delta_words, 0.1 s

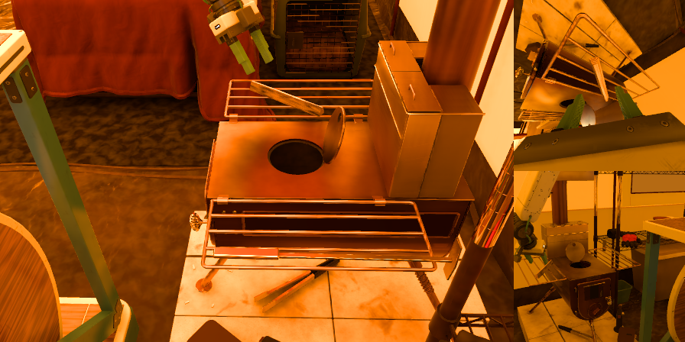R -6 464 915, 46 81 -36, 61 0 79, 57. Camera 1087, -1 65 76, 100 2 0

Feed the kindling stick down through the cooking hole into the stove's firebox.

R right 1 down 7 tipnear 1 cw 1 tipright 1
